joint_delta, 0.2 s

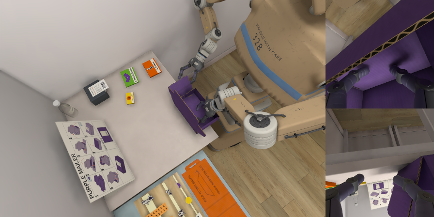R joints 25 50 -98 120 49 -39 -41, 354 -193 31, 77 30 -56, -22 95 21, 54, tips 0 -37 146, 0 33 146. L joints 85 -2 -123 100 -50 -37 70, 368 25 19, 40 -19 -90, 44 90 0, 37, tips 0 27 146, 0 -27 146. Torso joints 505. Base. Camera 603 254 971, -7 -34 -94, -92 39 -7

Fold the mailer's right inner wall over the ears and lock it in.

R571525513535329461673510t500501500i500509500 L491498492488508504489519t500507501i500490503 B500500500
